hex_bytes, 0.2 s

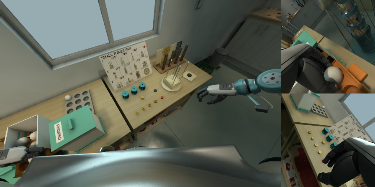R 336 422 249, -2 100 3, -89 -3 46, 25, tips 15 27 125, 21 67 125, 5 67 125. L -483 513 8, 0 100 0, -93 0 -37, 35, tips 15 -20 125, 21 -71 126, 4 -69 125. Base. Head -3 55. Camera 675, 0 82 58, 100 0 0

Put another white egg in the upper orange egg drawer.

800800800800800800BBE8008008008008008008008008008008008008008008009DD7FE8298037FF7DE8047FF7F2803800800800800800
